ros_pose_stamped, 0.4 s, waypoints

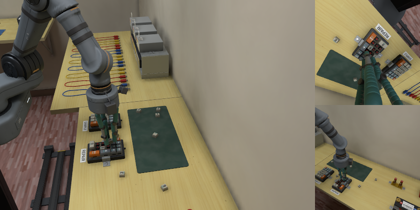R 444 -59 62, 2 0 -100, -99 14 -2, 20. Base. Camera 486 -831 687, 14 83 -54, 98 -17 -1
pose: {position: {x: 0.4436, y: -0.0591, z: 0.0617}, orientation: {x: -0.654, y: 0.756, z: -0.006, w: 0.006}}
gripper: {position: 0.0205}
base: {forward: 0.0000, left: 0.0000, turn_left: 0.000}

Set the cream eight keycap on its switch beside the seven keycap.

pose: {position: {x: 0.4354, y: -0.0515, z: 0.0540}, orientation: {x: -0.506, y: 0.862, z: 0.001, w: 0.000}}
gripper: {position: 0.0180}
base: {forward: 0.0000, left: 0.0001, turn_left: 0.000}
